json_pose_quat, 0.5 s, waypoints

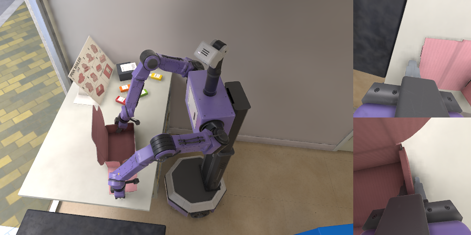R 556 -131 21, 39 -7 -92, -3 -100 7, 17. L 549 306 15, -1 0 -100, -6 -100 0, 0. Base. Camera 409 857 1394, -14 -60 -79, -98 17 5
{"right": {"position": [0.556, -0.131, 0.021], "rotation": [0.036, 0.979, -0.009, 0.198], "gripper": 0.017}, "left": {"position": [0.549, 0.306, 0.015], "rotation": [0.001, -1.000, 0.031, 0.003], "gripper": 0.000}, "base": [0.000, 0.000, 0.000]}

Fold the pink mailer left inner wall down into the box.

{"right": {"position": [0.560, -0.130, 0.007], "rotation": [0.047, 0.975, 0.006, 0.216], "gripper": 0.015}, "left": {"position": [0.551, 0.296, 0.009], "rotation": [0.001, -0.999, 0.033, 0.004]}}
